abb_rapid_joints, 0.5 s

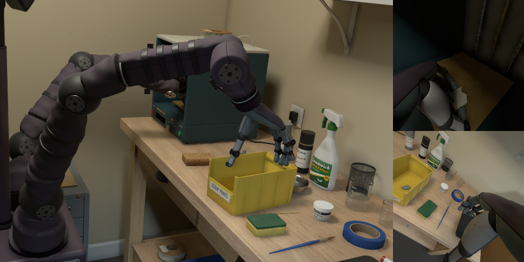R joints -4 6 -31 58 4 75 -32, 484 -551 258, 0 0 -100, 100 0 0, 114, tips 15 -24 137, 21 109 141, 4 109 141, -13 110 136, -28 111 118. L joints 0 30 1 79 -69 39 117, 811 347 108, 55 -23 -81, -38 -93 0, 21, tips 15 -15 121, 15 -68 122, 7 -35 78, -9 -32 68, -22 -32 61. Torso joints 349. Camera -95 -1349 628, 44 84 -31, 90 -43 10
T_ROB_R: MoveAbsJ [-4.3,5.7,-30.8,58.3,3.5,75.3,-31.6], vmax, fine, tool0;
T_ROB_R: g_MoveTo 114.2;
T_ROB_R: Set_thumb [15.1,-24.4,137.4];
T_ROB_R: Set_index [21.0,109.2,140.6];
T_ROB_R: Set_middle [4.0,109.5,140.5];
T_ROB_R: Set_ring [-12.5,110.0,135.9];
T_ROB_R: Set_little [-28.1,111.1,118.1];
T_ROB_L: MoveAbsJ [-0.1,30.1,0.6,79.5,-68.9,38.9,117.3], vmax, fine, tool0;
T_ROB_L: g_MoveTo 21.4;
T_ROB_L: Set_thumb [14.8,-15.1,121.4];
T_ROB_L: Set_index [15.1,-67.7,122.1];
T_ROB_L: Set_middle [6.6,-35.4,77.5];
T_ROB_L: Set_ring [-8.9,-32.5,67.7];
T_ROB_L: Set_little [-22.1,-31.8,60.7];
Set_torso [349.2];

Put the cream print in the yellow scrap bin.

T_ROB_L: MoveAbsJ [-0.4,28.2,1.0,80.3,-67.9,39.9,116.1], vmax, fine, tool0;
T_ROB_L: g_MoveTo 4.9;
T_ROB_L: Set_thumb [15.7,-22.8,120.3];
T_ROB_L: Set_index [16.2,-59.3,119.8];
T_ROB_L: Set_middle [6.6,-35.4,69.5];
T_ROB_L: Set_ring [-8.9,-34.4,60.7];
T_ROB_L: Set_little [-22.2,-33.7,54.7];
